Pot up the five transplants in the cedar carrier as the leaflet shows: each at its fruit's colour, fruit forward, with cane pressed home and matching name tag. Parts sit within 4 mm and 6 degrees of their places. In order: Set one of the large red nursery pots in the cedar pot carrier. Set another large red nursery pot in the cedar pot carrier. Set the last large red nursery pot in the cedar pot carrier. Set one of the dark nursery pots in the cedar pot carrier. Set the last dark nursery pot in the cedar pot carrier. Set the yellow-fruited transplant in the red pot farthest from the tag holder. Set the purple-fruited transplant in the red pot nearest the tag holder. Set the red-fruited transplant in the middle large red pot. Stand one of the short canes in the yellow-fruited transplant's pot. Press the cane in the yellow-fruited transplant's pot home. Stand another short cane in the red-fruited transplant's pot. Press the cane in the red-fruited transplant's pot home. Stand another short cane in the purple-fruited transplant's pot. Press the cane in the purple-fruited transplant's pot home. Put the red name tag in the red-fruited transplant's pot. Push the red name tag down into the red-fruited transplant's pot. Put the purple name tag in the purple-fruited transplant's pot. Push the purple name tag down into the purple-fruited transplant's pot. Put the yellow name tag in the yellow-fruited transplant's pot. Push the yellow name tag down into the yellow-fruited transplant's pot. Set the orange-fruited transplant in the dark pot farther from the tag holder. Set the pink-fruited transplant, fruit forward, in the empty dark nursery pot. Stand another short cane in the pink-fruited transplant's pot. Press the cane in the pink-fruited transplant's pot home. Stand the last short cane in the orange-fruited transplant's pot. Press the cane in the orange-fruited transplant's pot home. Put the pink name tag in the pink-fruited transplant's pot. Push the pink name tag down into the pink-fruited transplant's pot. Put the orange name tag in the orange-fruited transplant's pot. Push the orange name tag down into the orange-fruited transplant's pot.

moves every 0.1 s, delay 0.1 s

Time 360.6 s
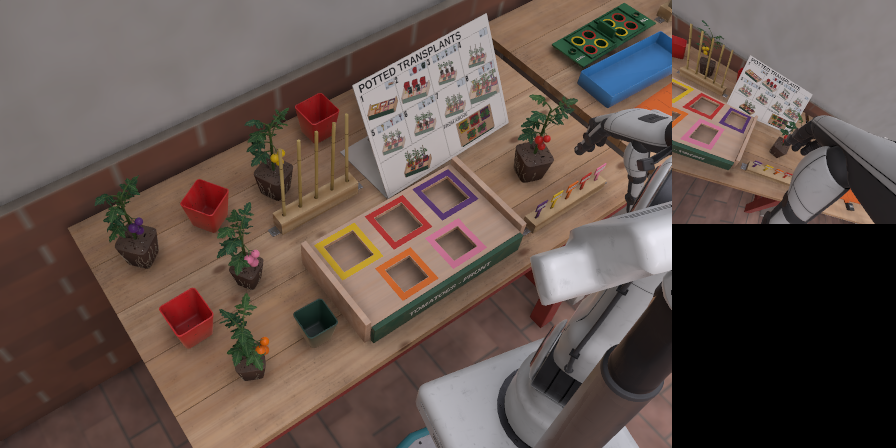C554 R631757460499600499463500593136t521485675i530648677m506649678r482650673l460647646e594646357

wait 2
Ri501500500m501500500r500485502l500497502
Ri503500500m502500500r501441491l502469509
Rm503500500r502417458l509424494
Ri502501500r503434425l510416453
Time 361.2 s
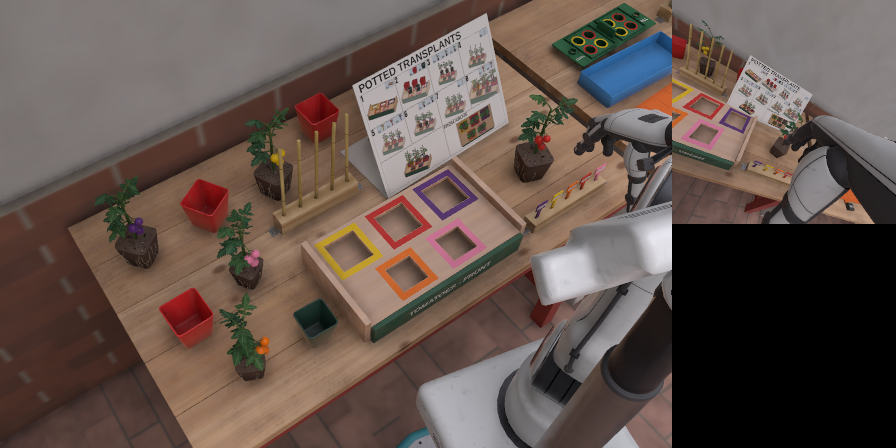C554 R631757460499600499463500593136t521485675i532648677m507649678r483603669l462623654e594646357

Rr502472437l506450436
Rr501496470l501489454
Rl500502481
Ri501499500r500500497l501501494
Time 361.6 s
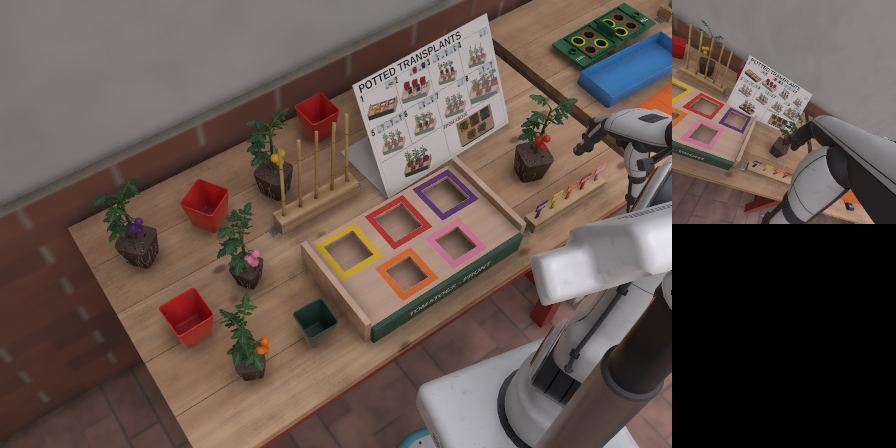C554 R631757460499600500463500593136t521484675i533648677m509649678r485557596l469554590e593646357

R491499499t500506502i501494501m500494500l501501496
R477498497t500511501i500490500m500488500
R462496495t500511501i500494499m500488500
R452495494t500511500i500496498m500489500
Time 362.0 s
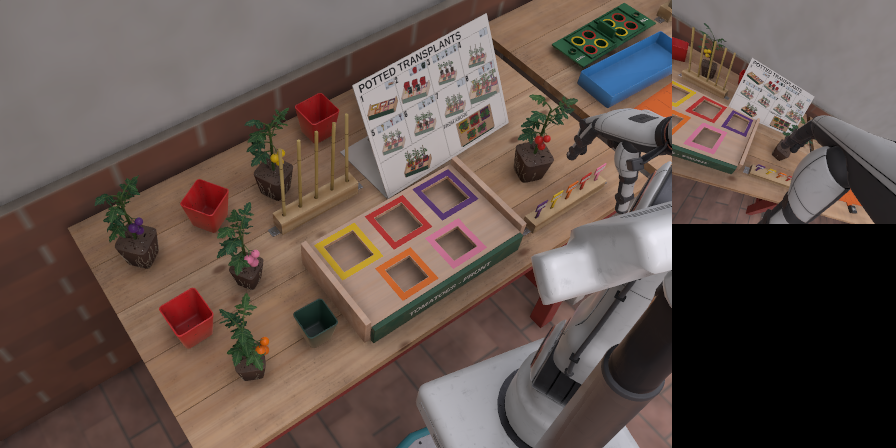C554 R624757459499600499463500593123t522493677i533636680m509640678r485557594l470556585e592646355

R447495493t500504500m500495500
R446496493t500504500i500496500m500496500
R446495494t500504500i500498500
R446495494501499501500t500514501i500493501m500493500r500501497l501500497
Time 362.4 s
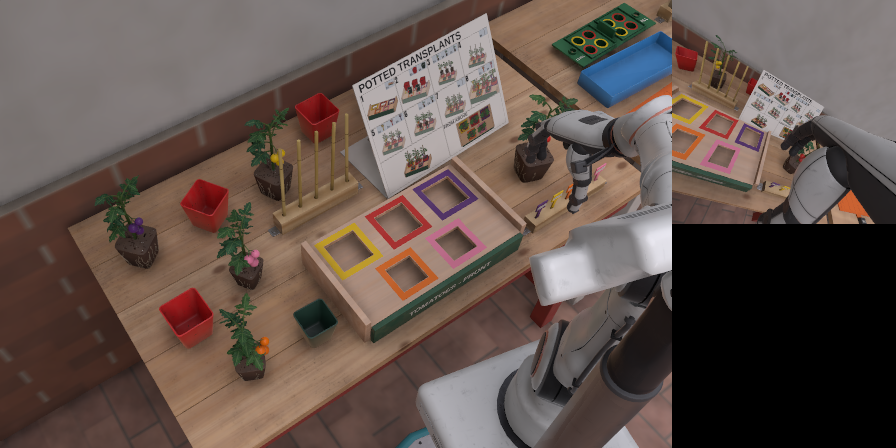C554 R601755456500600499463501593110t522501677i533632678m509632678r485557594l470556585e585646342

R445495495501497501500t500503500i500499500m500498500r500501500l501500500
R445496496501496501500t500496500m500502500r500500501l500500501
R445497498501495501500
R445497499501494501500
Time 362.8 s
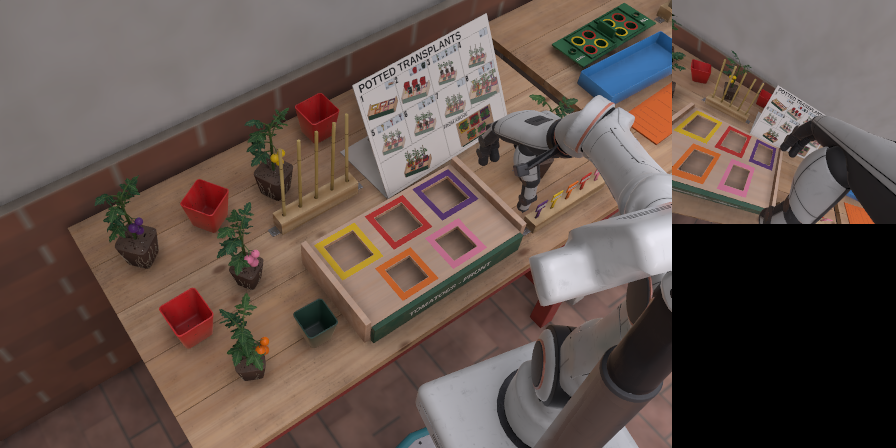C554 R577753454501600500460501591105t521504677i533631678m509630678r486557593l470556585e587648331

R445497501501493501500
R444497502501492501500
R444498503501490501500
R445498504501489501500
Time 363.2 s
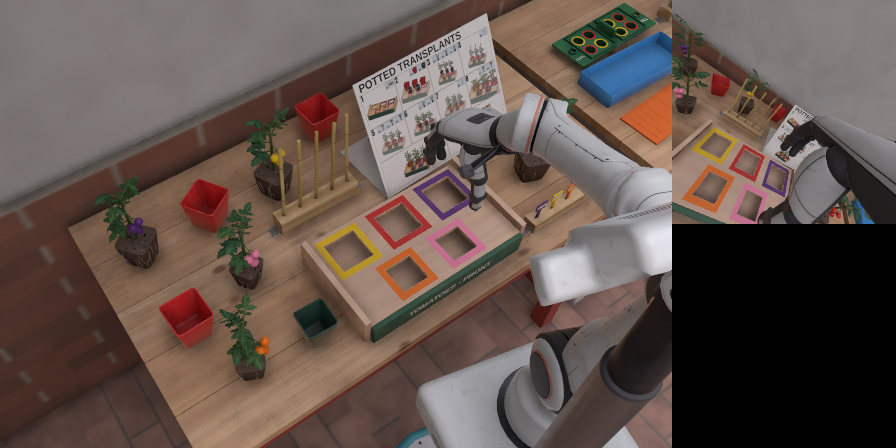C554 R553752454503600501450501587108t521502677i533631678m509631678r486557594l469556585e593648333

R445499506501488501500
R446499507501487501500
R446500507502486501500
R446500507502485500500
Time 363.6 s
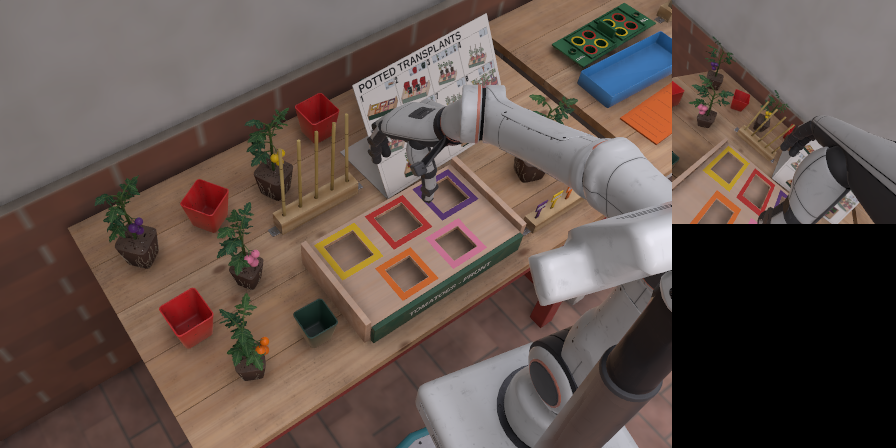C554 R529752457504600503434501576108t521502677i533631678m509631678r486557594l469556585e592646345

R446501508502486500500
R446502509502487501500
R447505510501487501500
R447507511501488501500
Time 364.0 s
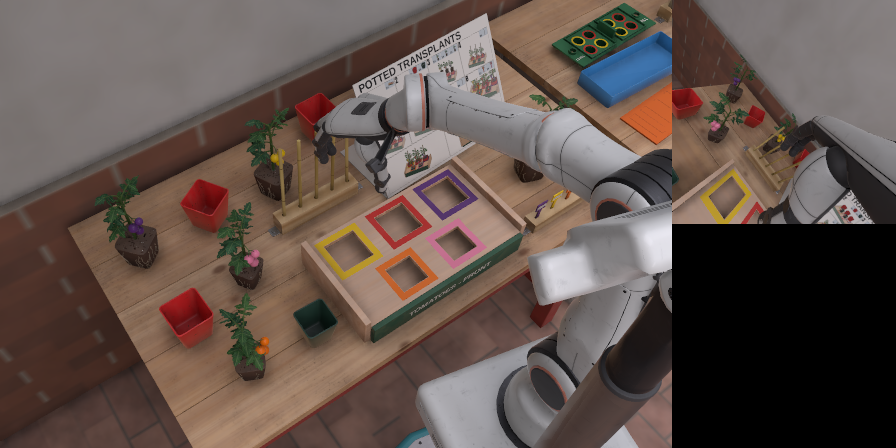C554 R505753460506600506420501560108t521502677i533631678m509631678r486557594l469556585e585646359

R449511512501490501500
R450514513502491501500
R451518514502492501500
R453521515501494502500
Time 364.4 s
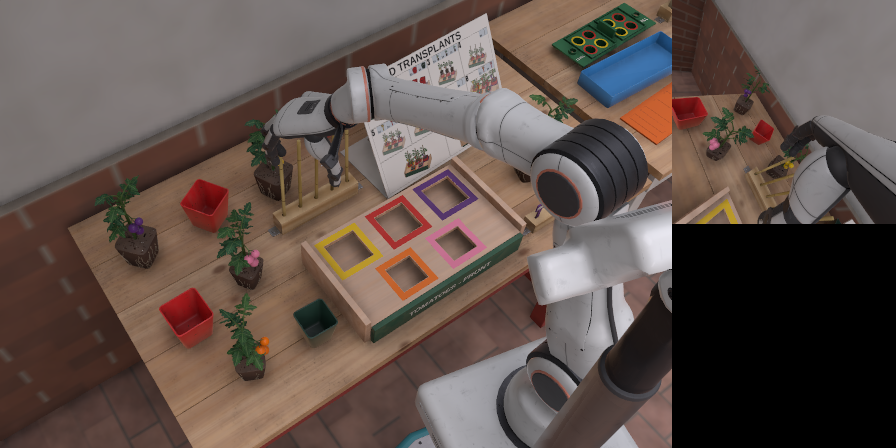C554 R485757465506600508413502549108t521502677i533631678m509631678r486557594l469556585e572650374

R455524516501495502500
R457527517
R459529517501498502500
R461531518
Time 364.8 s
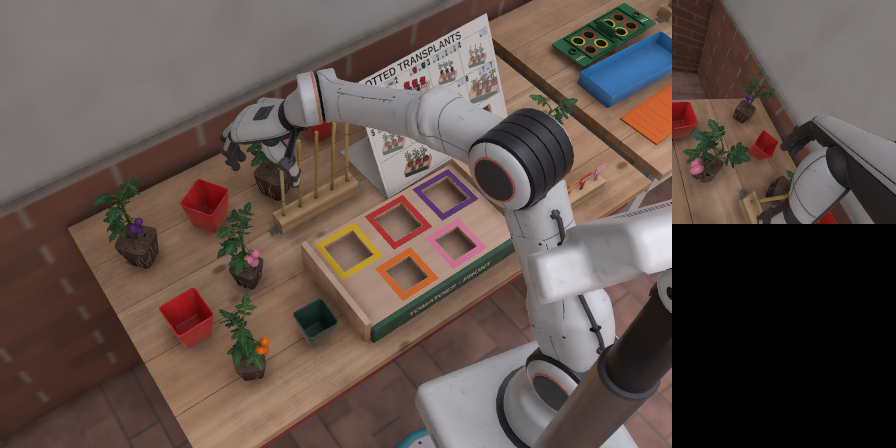C554 R462769472506599508409502542108t521502677i533631678m509631678r486557594l469556585e557660387

R461532519
R463533518
R462533518
R463533518
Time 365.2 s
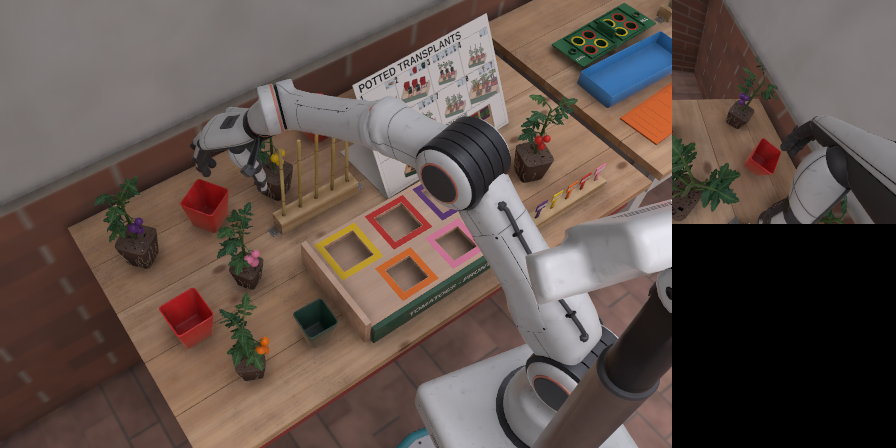C554 R445784480506600508409502541108t521502677i533631678m509631678r486557594l469556585e543675398

R463533519
R465532518
R471526515
R479520512
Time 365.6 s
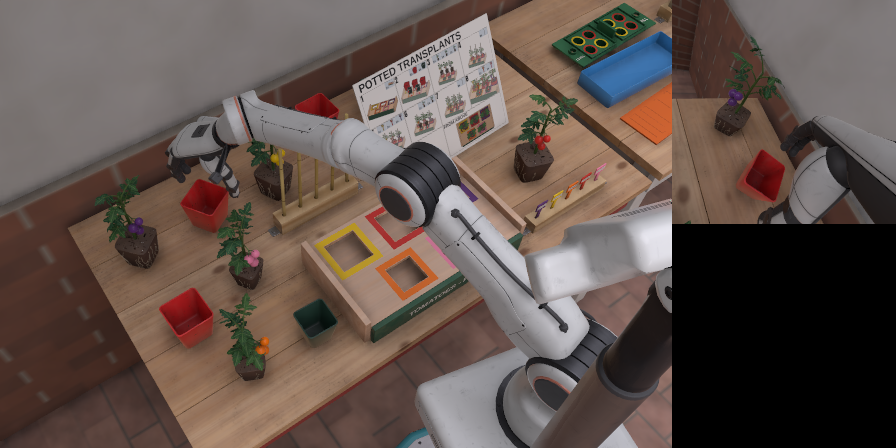C554 R428798487506600508409502541108t521502677i533631678m509631678r486557594l469556585e531696406

R488511508
R496505504
hold
hold
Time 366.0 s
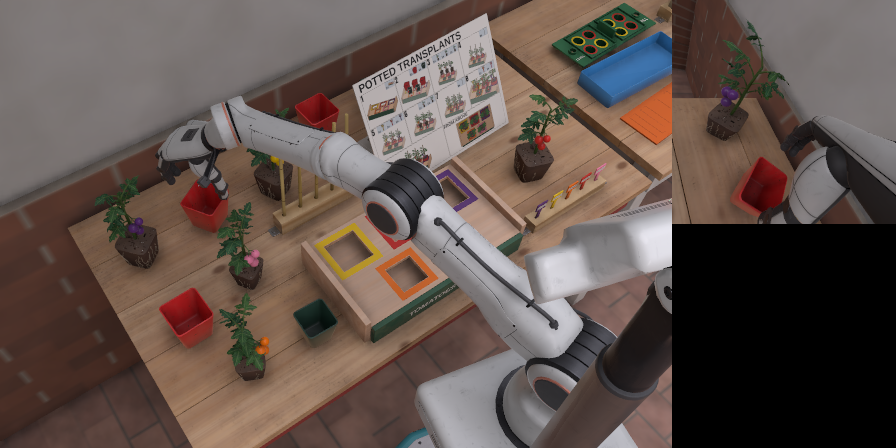C554 R423802489505599509409501541108t521502677i533631678m509631678r486557594l469556585e526708408

hold
hold
hold
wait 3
R503498499
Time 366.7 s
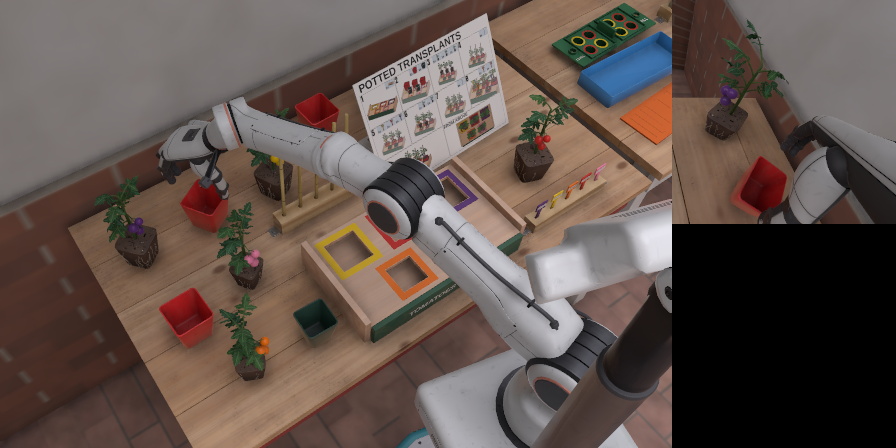C554 R423802490504599509409500541108t521502677i533631678m509631678r486557594l469556585e527708409

R503497499
hold
hold
hold
R504508498
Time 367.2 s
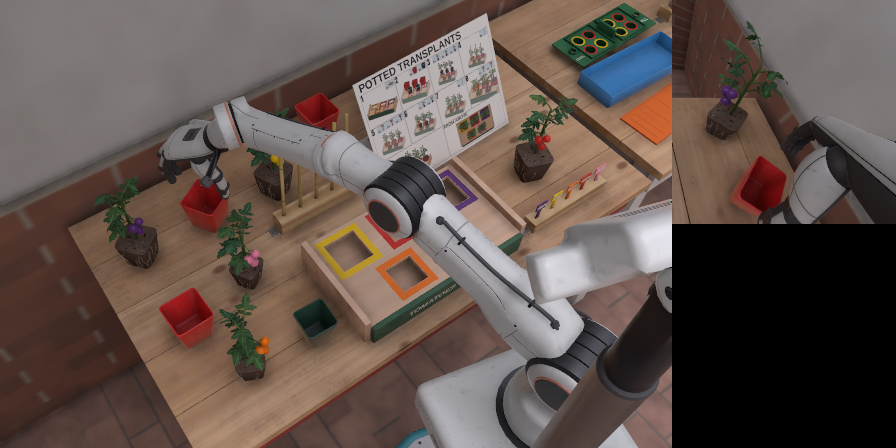C554 R423802490504599509409500541108t521502677i533631678m509631678r486557594l469556585e527707408

R507517496500499500500
R506522497
R503520498i500498500m500497500
R502518499t500506500i500493500m500492500
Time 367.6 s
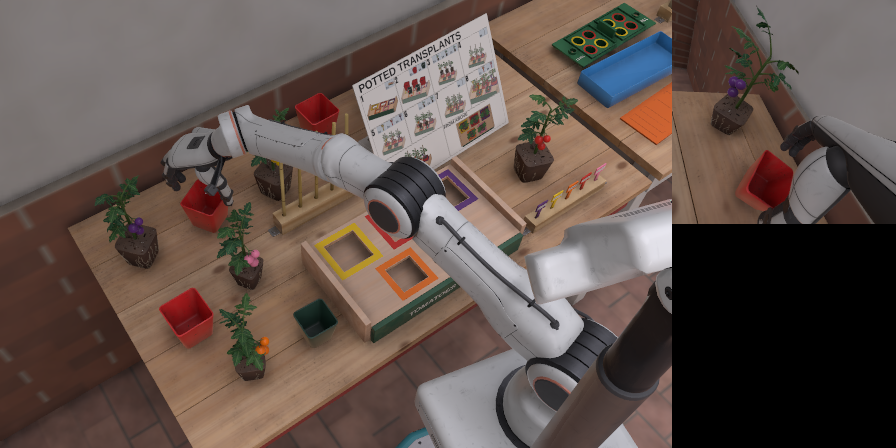C554 R425808489504599509408500540108t521502677i533631678m509631678r486557594l469556585e527708409

R502514499t500509500i500489500m500488500
R502508499t500509500i500489500m500488500
R501502499t500509500i500489500m500488500
Rt500509500i500490500m500495500
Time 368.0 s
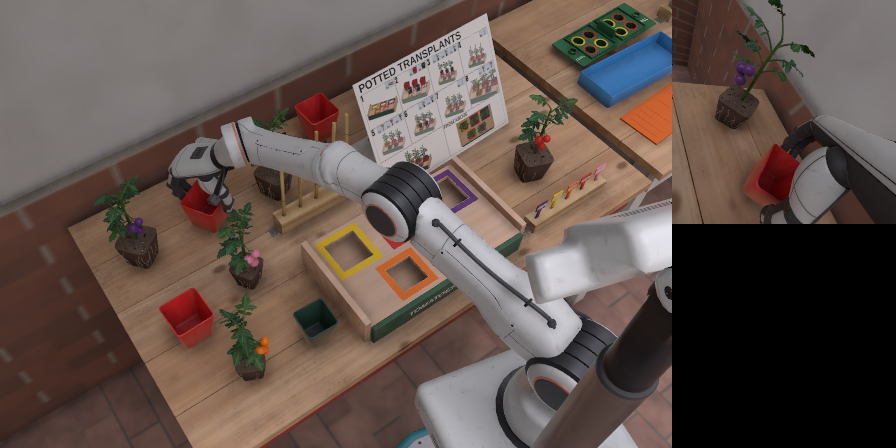C554 R425815488505599509409500540088t522510677i533620678m509619678r486557594l469556585e526711410

Rt500502500i500494500m500499500
Rt500499500i500500499m500499500
Rt500503499i500499499m500496499r500500498l501500498
Rt501508500i500497500m500495499r500500496l501501496
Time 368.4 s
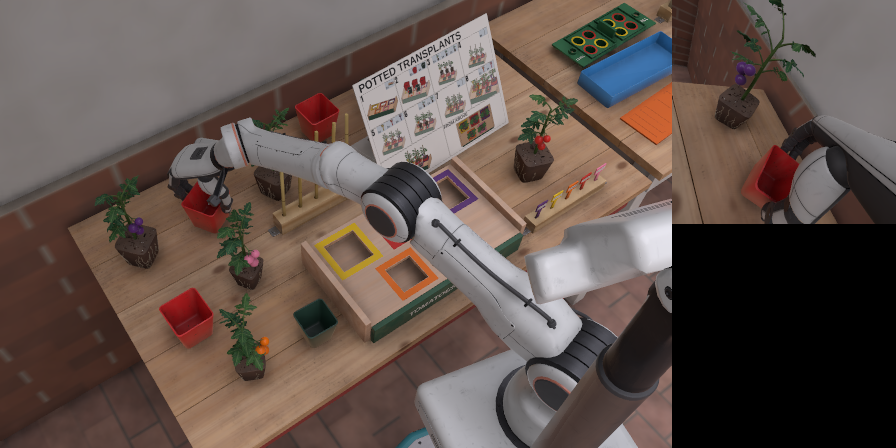C554 R425815488504599509409500540080t521513677i534613678m509615678r486557594l469556585e526711410

Rt500509499r500500496
Rt500511499i500494500m500494499r500500496l501501496
Rm500493499r500501496l501501497
Ri499493499r500501496l501501497
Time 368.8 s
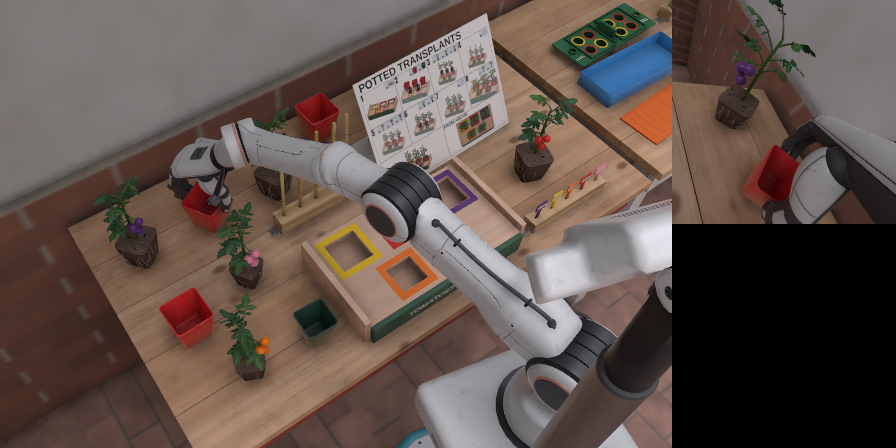C554 R425815488504599509409500540077t522515676i534613678m509613678r486557589l470557580e526711410

Rm500493499r500501496l500501497
R502496500
R502485499t501511500i500496500r500501496l500501497
R501472498500501500500
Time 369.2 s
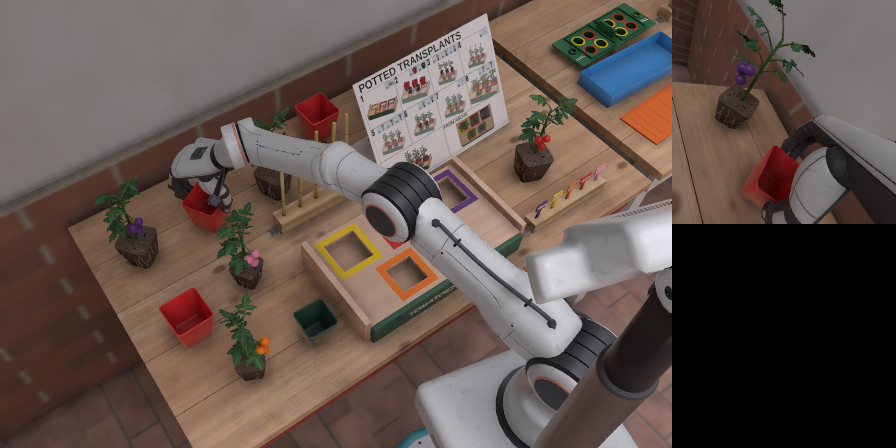C554 R425815489504599509409500540076t521514676i533611678m509611678r486558584l469558576e526711410

R500459496500506500500m500495499r500501497l500501497
R500451494500511500500r499502498
R500447491500514500500
R500446490500515499500
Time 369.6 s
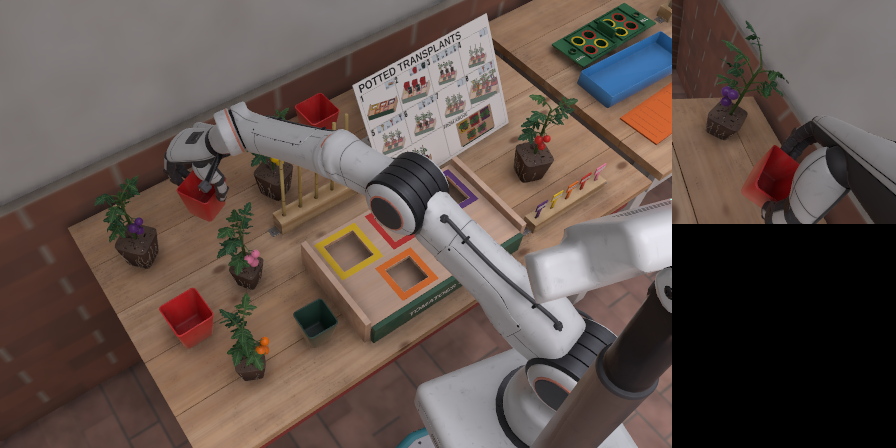C554 R425799487504600509412499548076t522514677i534611678m509611678r486559580l469560573e528701406

R500446490500515499500
R500445490500515499500
R504446490500516499500
R508447489500517499500
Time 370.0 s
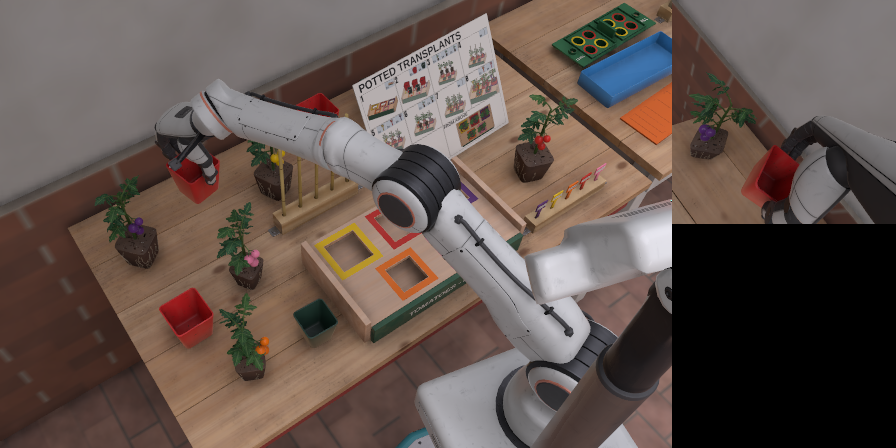C554 R425779484506600507424499565076t522515677i534611678m509612678r485560580l469560573e529689398

R514453489500518499500
R519458489500518498500
R526465488500518498500
R532471488500518499500
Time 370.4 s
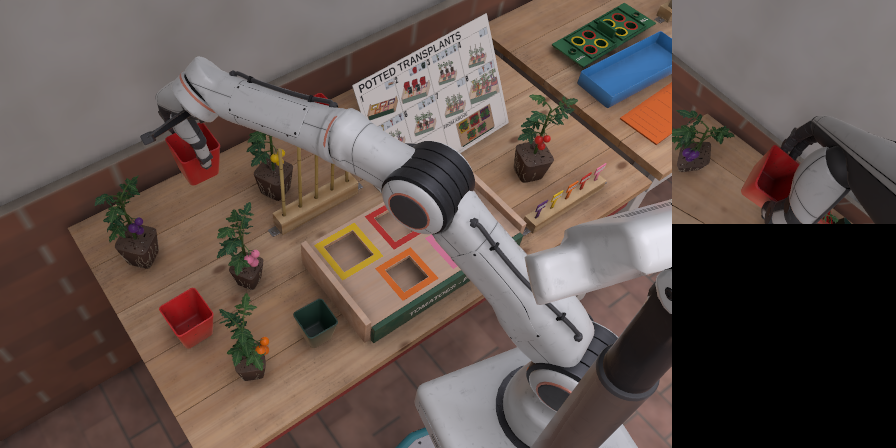C554 R430756479507600505446499584076t522515677i534611678m509612678r485560580l469560573e532680392

R539479488500518499500
R544485489499518498500
R548491489499518498500
R552495489499518498500
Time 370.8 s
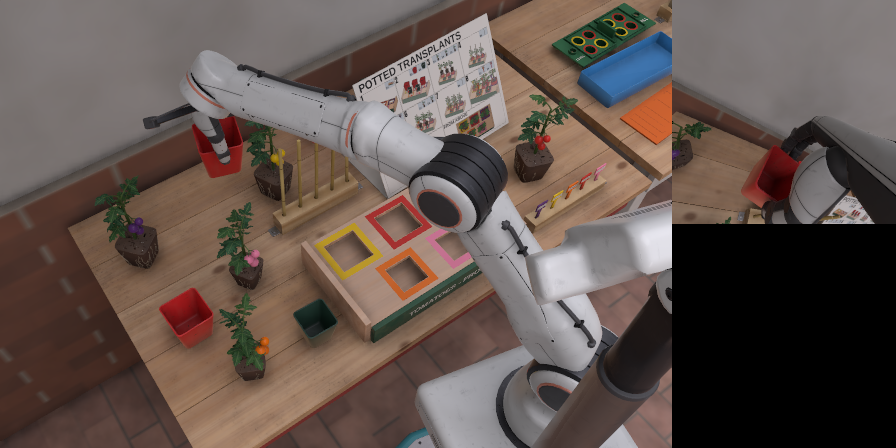C554 R446746474508600503472499596076t522515677i534611678m509612678r485560580l469560573e541668385

R554498489499517498500
R555500490499517498500
R554503491499518498500
R554506492499518498500
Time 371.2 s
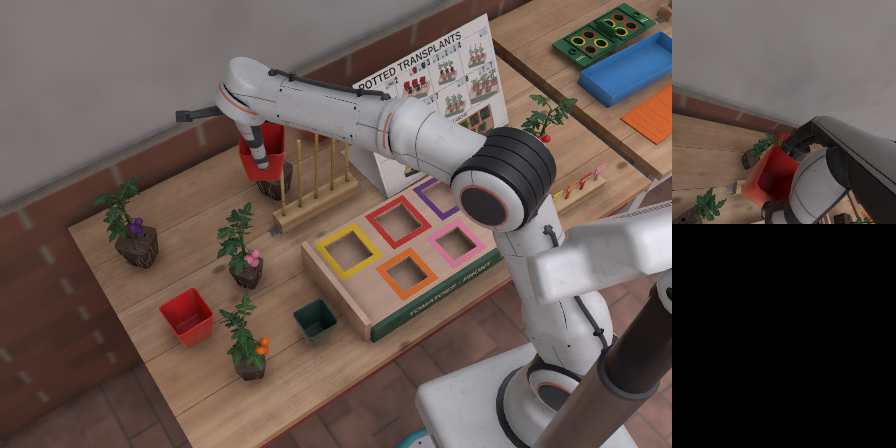C554 R468745470508600501498500600076t522515677i534611678m509612678r485560580l469560573e552659378

R553511494499518498500
R552515497499518498500
R549520500499518498500
R547524501499519498500
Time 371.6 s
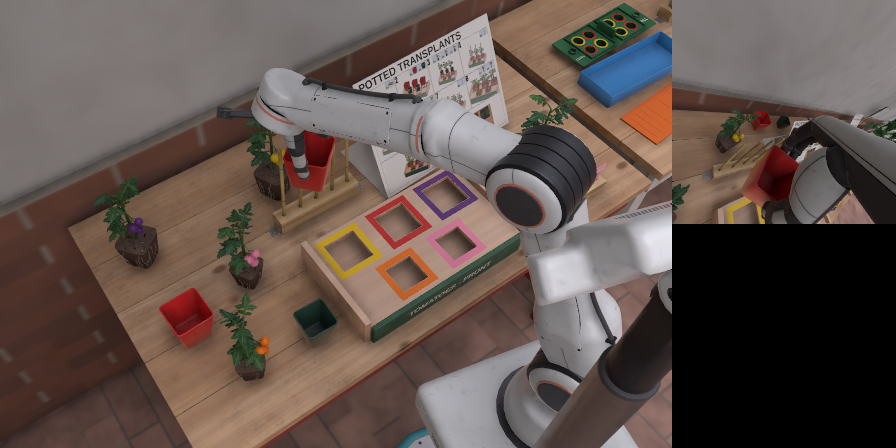C554 R491749468508600498525500597076t522515677i534611678m509612678r485560580l469560573e560654375

R545529504500519498500
R543533506500518498500
R540537508499517499500
R537539510500517499500
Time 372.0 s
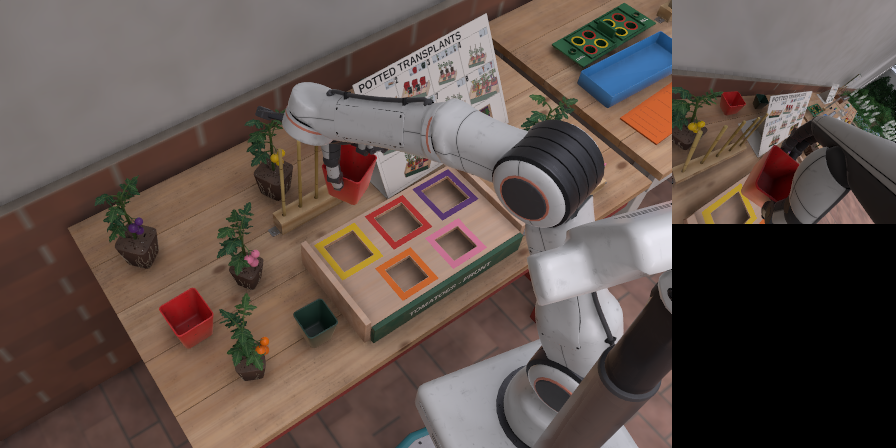C554 R510762469508600495550500586076t522515677i534611678m509612678r485560580l469560573e562654377

R534541511500517499500
R532542511500516499500
R531541511500515499500
R529537510500514500500
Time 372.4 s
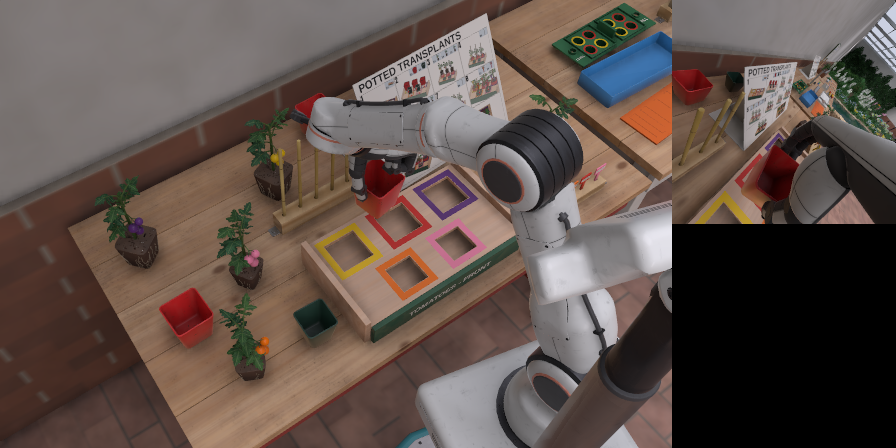C554 R523777473507599492569501573076t522515677i534611678m509612678r485560580l469560573e558659387

R523529508501511500500
R516520505501508499500
R509510502
hold
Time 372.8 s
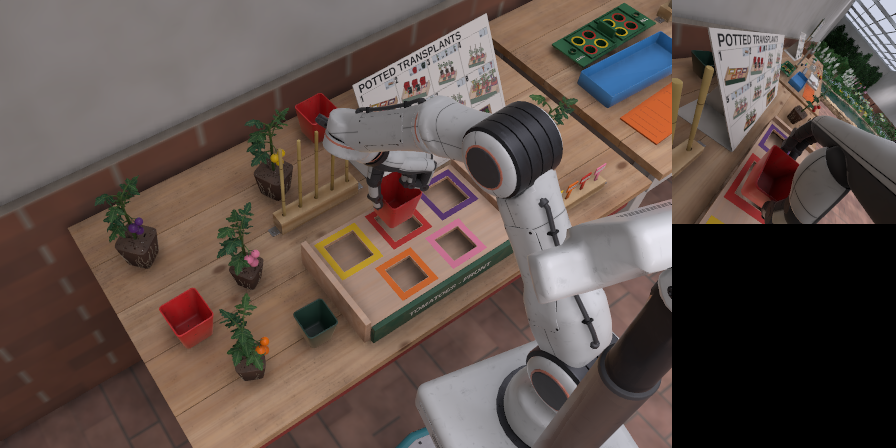C554 R534793478506599491581501558076t522515677i534611678m509612678r485560580l469560573e556665395

hold
hold
hold
hold
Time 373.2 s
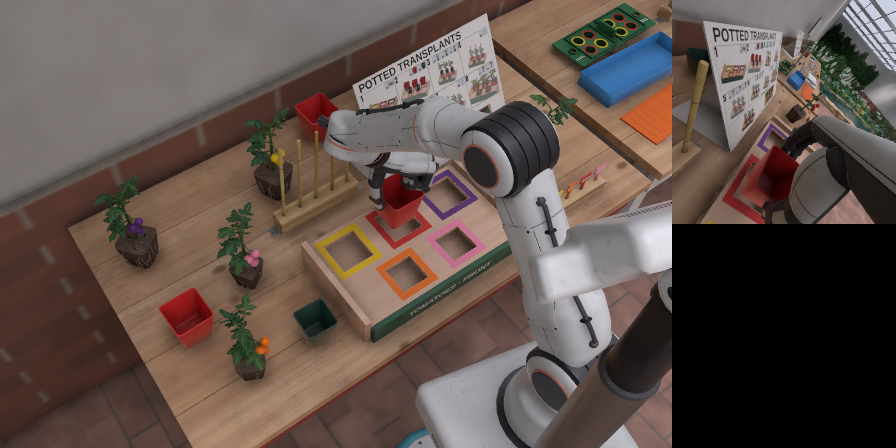C554 R535794478506599491582500557076t522515677i534611678m509612678r485560580l469560573e556665396

hold
hold
hold
R500499499
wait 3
R504508499
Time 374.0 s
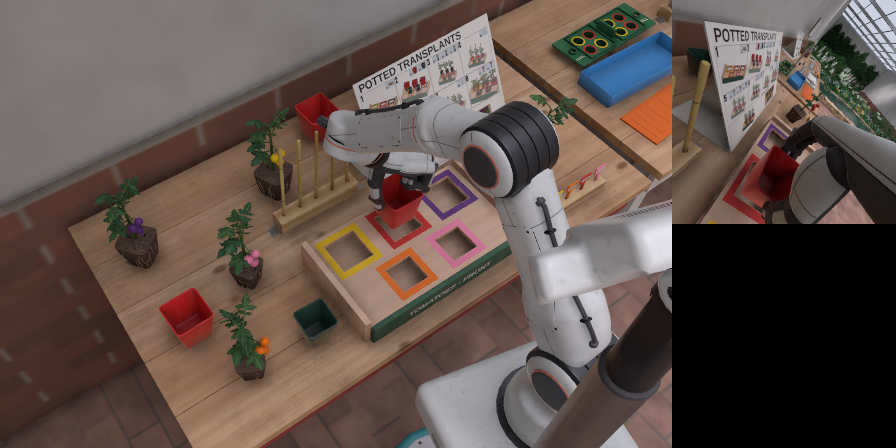C554 R535794478506599491582500557076t522515677i534611678m509612678r485560580l469560573e556665396

R506517498500499500500
R505523497
R502524498
R501523499
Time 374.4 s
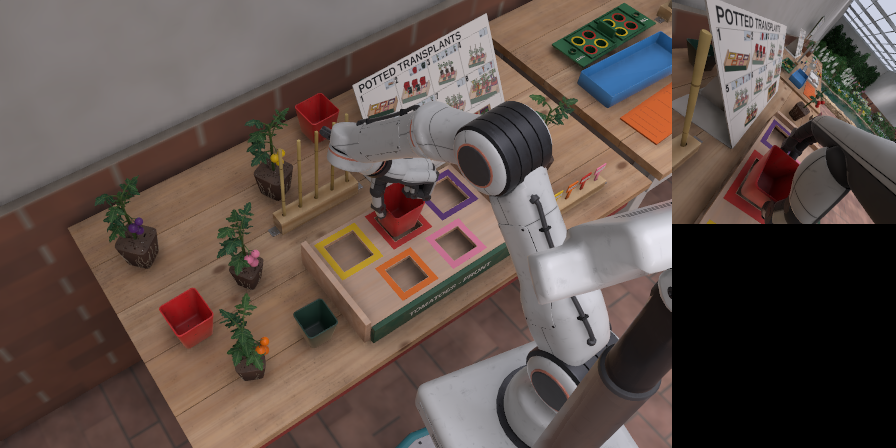C554 R536802477507599491582500558076t522515677i534611678m509612678r485560580l469560573e554668398

R501521499
R501515499
R501510500t500508500m500496500r500501499
R501505499t500502500i500498500m500498500
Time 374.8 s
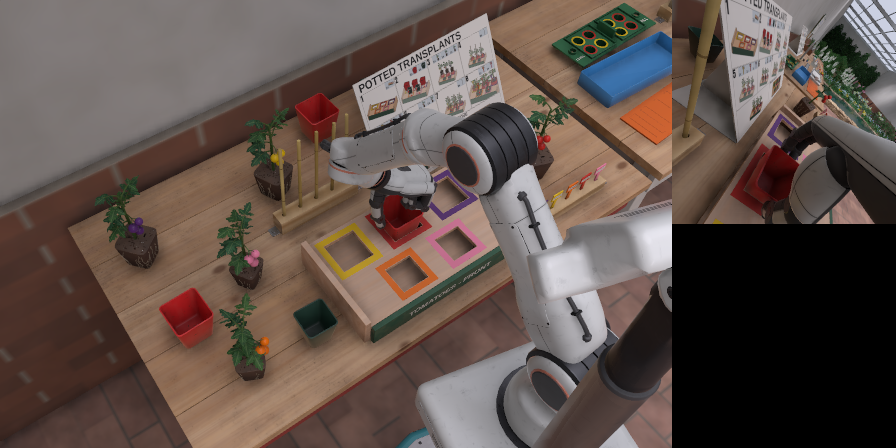C554 R536810477507599491582499558075t522515677i534612678m509612678r485560580l469560573e552672402

Rt500499500i500501500m500500499r500499500
R500499499t500498500i500501500m500501500r500499500
Rt500498500i500502500m500501500
Rt500497500i500502500m500502500
Rt500495500i500507500m500507500r500500502l500499502
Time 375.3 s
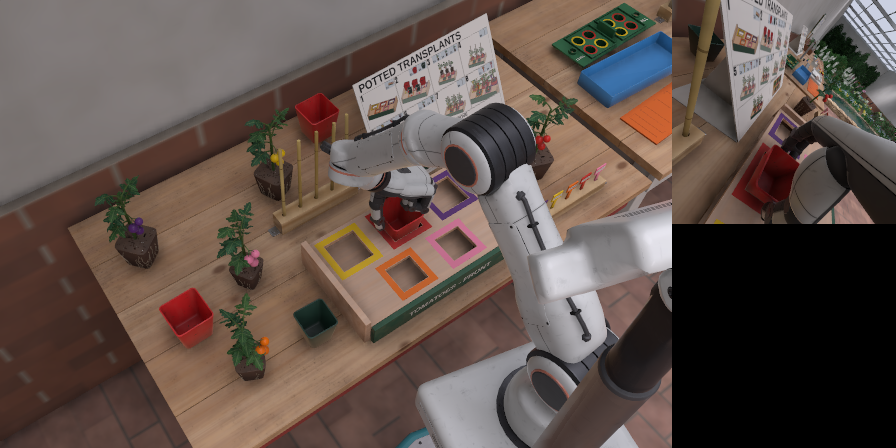C554 R536812477507599491582499558080t522513677i534614678m509614678r486559580l469560573e551673402

Rt500491500i500514500m500514500r500499505l500500504
Rt500494500i500511500l500498505
Rt500498500i500505500m500505500r500498509l501497508
Rr500499507l502497505
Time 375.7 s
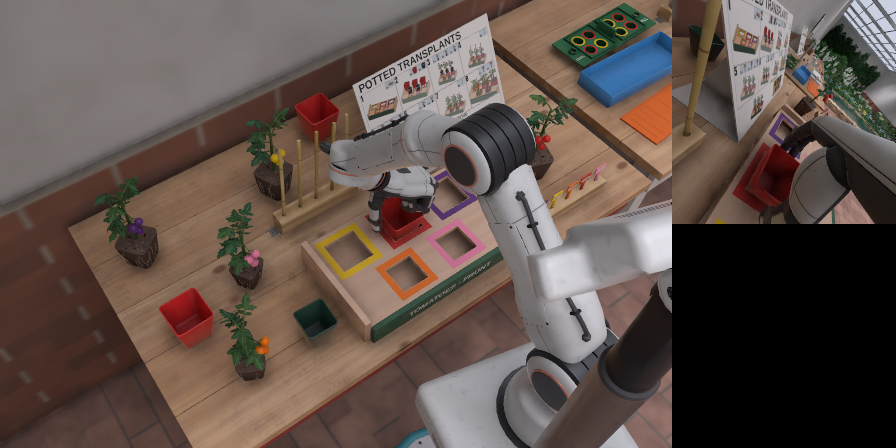C554 R536812477507599491582499558101t522505677i534627678m509627678r486559584l468559576e551673402

Rr500499506l501498504
Rr500500503l501500502
Rr500500503l500500502
hold
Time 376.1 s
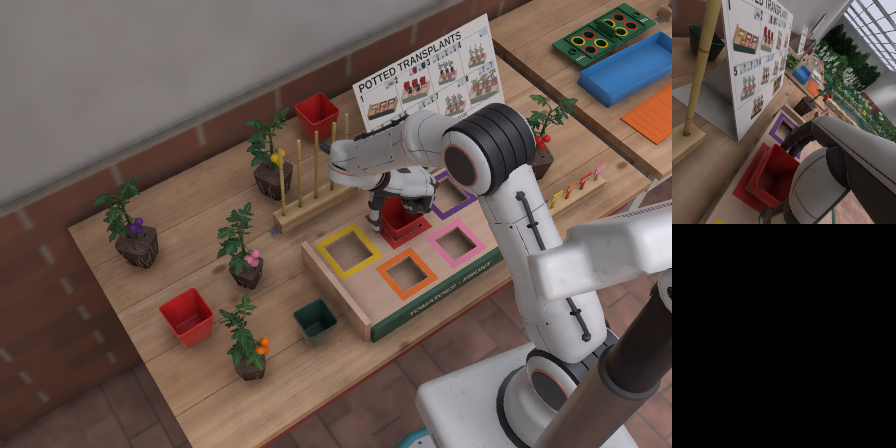C554 R536812477507599491582500558101t522505677i534628678m509628678r486557593l470556583e551673402

R501497500
R501486500l501500501
R499474499500499500500t500497500i500503500m500503500
R488466498500496500500m500504500
